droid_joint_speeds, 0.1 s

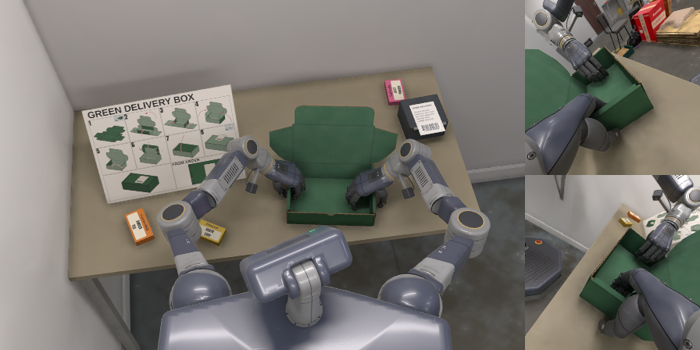R joints 31 73 -96 43 121 -76 -89, 552 -177 819, -9 -1 -100, -7 100 0, 58, tips 15 10 124, 21 83 126, 4 83 125, -12 84 121, -28 86 109. L joints 17 68 -81 41 108 -68 -79, 581 52 820, -2 -4 -100, 3 100 -4, 4, tips 16 -40 123, 22 -58 124, 4 -59 123, -12 -61 120, -27 -61 109. Torso joints 567. Base. Camera -439 0 2539, 53 6 -84, 5 -100 -5

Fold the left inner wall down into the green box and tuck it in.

[0.01, 0.00, 0.00, 0.03, 0.00, 0.01, 0.02, 0.32, 0.000, 0.000, 0.000, 0.000, 0.000, 0.000, 0.000, 0.000, 0.000, 0.000, 0.000, 0.000, 0.000, 0.000, 0.000, 0.48, -0.16, -0.17, 0.93, -0.42, 0.63, 0.10, 1.00, -0.009, 0.033, 0.028, -0.003, -0.010, 0.008, -0.008, -0.016, 0.007, 0.000, 0.000, 0.000, 0.000, 0.000, 0.000, 0.000, 0.000, 0.000, 0.00]
